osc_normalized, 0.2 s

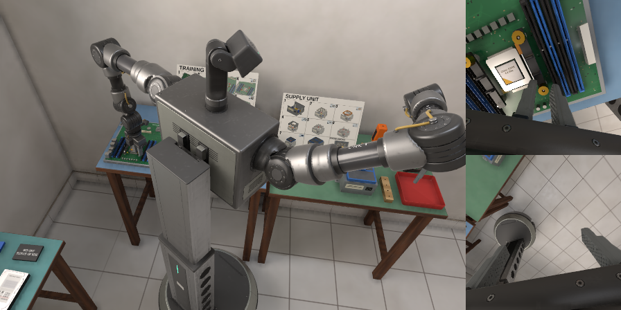R 400 -490 1321, 0 0 -100, 0 -100 0, 110. L 67 550 895, 0 0 -100, -1 -100 0, 21. Base. Camera -523 -547 2129, 53 44 -73, 67 -74 4

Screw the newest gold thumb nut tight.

[0.000, 0.000, 0.000, 0.000, 0.000, 0.000, -1.00, 0.000, 0.000, 0.005, -0.001, 0.001, 0.709, 0.62, 0.000, 0.000, 0.000]
